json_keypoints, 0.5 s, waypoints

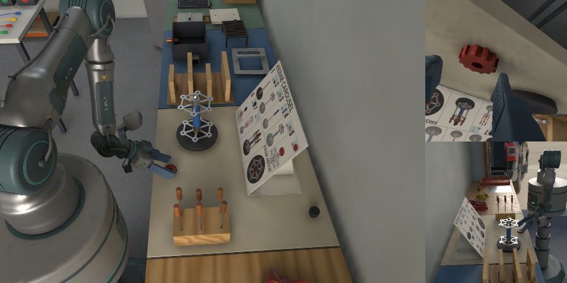R 373 217 35, 72 -5 -69, 6 100 -1, 66. Base. Camera 221 -485 944, 29 59 -75, 90 -43 1
{"arm": {"points": [286.8, 223.5, 118.3, 370.5, 174.4, 35.6, 375.7, 259.8, 34.5]}, "base": [0.0, 0.0, 0.000]}

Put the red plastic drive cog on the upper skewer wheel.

{"arm": {"points": [298.2, 221.1, 103.3, 381.8, 172.3, 20.5, 387.0, 257.7, 19.6]}, "base": [0.0, -0.2, 0.000]}
